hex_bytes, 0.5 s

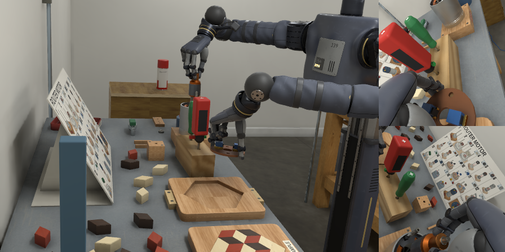R 39 260 1510, 0 100 0, -64 0 -76, 15, tips 16 30 124, 23 60 125, 7 61 126, -10 43 56, -22 42 51. L 133 397 1161, 0 100 0, 60 0 -80, 91, tips 15 6 125, 24 -100 126, 6 -99 126, -10 -43 56, -22 -42 51. Base. Camera 509, 2 28 96, 100 -7 0

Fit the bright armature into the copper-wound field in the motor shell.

7F47F19C57E87DF813FE97F17FB8068008008007FF7F37EE80080080080080080080080080080080080034C800800800800800800800800800800800800800800800800800800
